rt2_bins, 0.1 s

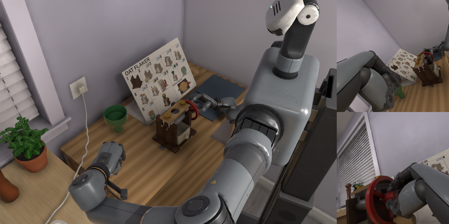R 395 -231 124, 43 89 -15, 68 -21 70, 13, tips 16 33 122, 25 63 124, 6 64 124, -14 43 56. L 443 287 323, 13 -51 -85, -21 82 -52, 0, tips 23 -44 80, 24 -48 124, 6 -44 75, -13 -40 67. Base. Camera 56 745 1090, 31 -65 -69, -90 -43 0

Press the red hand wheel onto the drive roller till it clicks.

0 127 125 128 128 128 128 255 128 128 128 128 128 128 128 128 128 128 128 128 128 128 128 128 128 128 255 128 128 128 128 128 128 128 128 128 128 128 128 128 128 128
